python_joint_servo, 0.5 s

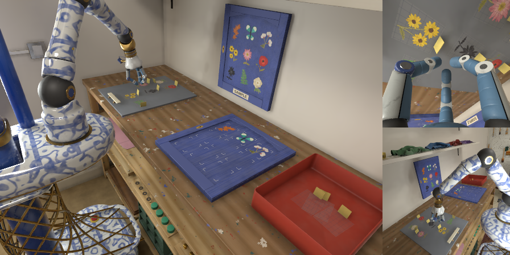R joints -43 30 -7 100 -5 41 44, 472 310 85, 21 -1 -98, 98 -6 21, 16, tips 0 -18 145, 13 8 144, -13 8 144. Torso joints 494. Base. Camera -41 -865 593, 50 68 -53, 82 -58 3
arm.servo_j([-0.747, 0.523, -0.117, 1.743, -0.082, 0.711, 0.771])
arm.gripper.move(0.016)
arm.move_thumb(0.000, -0.018, 0.145)
arm.move_index(0.013, 0.008, 0.144)
arm.move_middle(-0.013, 0.008, 0.144)
torso.move(0.494)
base.move(0.000, 0.000, 0.000)

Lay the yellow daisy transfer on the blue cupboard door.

arm.servo_j([-0.766, 0.617, -0.120, 1.776, -0.089, 0.587, 0.841])
arm.gripper.move(0.024)
arm.move_thumb(0.000, -0.020, 0.147)
arm.move_index(0.018, 0.010, 0.147)
arm.move_middle(-0.017, 0.010, 0.147)
